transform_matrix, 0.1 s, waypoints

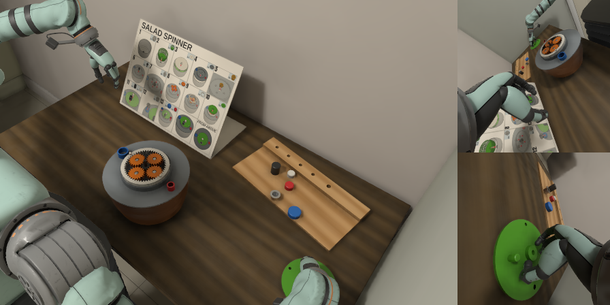R 431 -506 4, 15 -21 -97, 82 58 0, 23, tips 13 15 90, 13 64 91, 5 37 62. L 464 205 226, 0 0 -100, -17 99 0, 24, tips 13 -14 104, 13 -64 105, 6 -36 62. Base. Camera -8 -572 878, 54 40 -74, 62 -78 3
right matrix: -0.559 0.815 0.152 0.431 0.789 0.579 -0.207 -0.506 -0.257 0.004 -0.967 0.004; gripper: 0.023; thumb: 0.013 0.015 0.090; index: 0.013 0.064 0.091; middle: 0.005 0.037 0.062
left matrix: -0.986 -0.167 -0.003 0.464 -0.167 0.986 -0.003 0.205 0.003 -0.002 -1.000 0.226; gripper: 0.024; thumb: 0.013 -0.014 0.104; index: 0.013 -0.064 0.105; middle: 0.006 -0.036 0.062
base: 0.000 0.000 0.000

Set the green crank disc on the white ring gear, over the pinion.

right matrix: -0.559 0.815 0.150 0.431 0.789 0.579 -0.208 -0.506 -0.256 0.002 -0.967 0.003; gripper: 0.017; thumb: 0.014 0.018 0.091; index: 0.014 0.059 0.091
left matrix: -0.986 -0.165 -0.001 0.465 -0.165 0.986 0.001 0.205 0.001 0.001 -1.000 0.226; thumb: 0.013 -0.013 0.105; index: 0.013 -0.065 0.105; middle: 0.006 -0.036 0.063
